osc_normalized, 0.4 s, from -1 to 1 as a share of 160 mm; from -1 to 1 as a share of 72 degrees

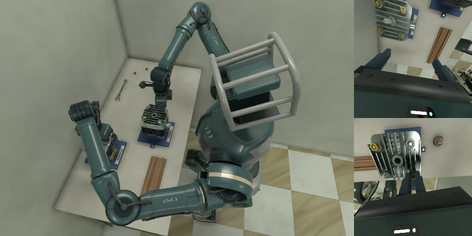R 339 -135 195, -1 1 -100, 15 -99 -1, 12. L 510 132 277, 1 0 -100, -100 1 -1, 110. Base. Camera 164 432 1016, 10 -53 -84, -98 -20 1

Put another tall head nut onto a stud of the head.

[-0.001, 0.002, -0.002, -0.007, 0.000, -0.696, 0.84, 0.000, 0.000, 0.000, 0.000, 0.000, 0.000, -1.00, 0.000, 0.000, 0.000]
